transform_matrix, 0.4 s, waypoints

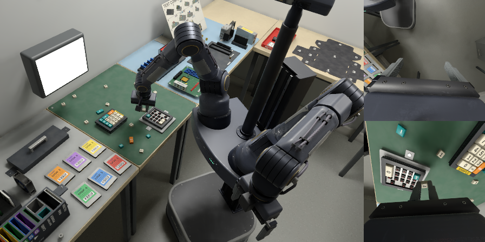R 341 -331 75, -12 -24 -96, 87 -49 1, 17. L 327 413 357, 0 0 -100, 0 100 0, 110. Base. Camera 707 623 1054, -37 -60 -71, -90 42 11
right matrix: 0.473 0.873 -0.120 0.341 0.841 -0.488 -0.235 -0.331 -0.264 0.010 -0.965 0.075; gripper: 0.017
left matrix: -1.000 0.000 -0.002 0.327 0.000 1.000 0.000 0.413 0.002 0.000 -1.000 0.357; gripper: 0.110
base: 0.000 0.000 0.000

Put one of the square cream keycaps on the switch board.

right matrix: 0.811 0.542 -0.220 0.304 0.521 -0.840 -0.148 -0.284 -0.265 0.005 -0.964 0.068; gripper: 0.013
left matrix: -1.000 0.000 -0.002 0.327 0.000 1.000 -0.001 0.413 0.002 -0.001 -1.000 0.357
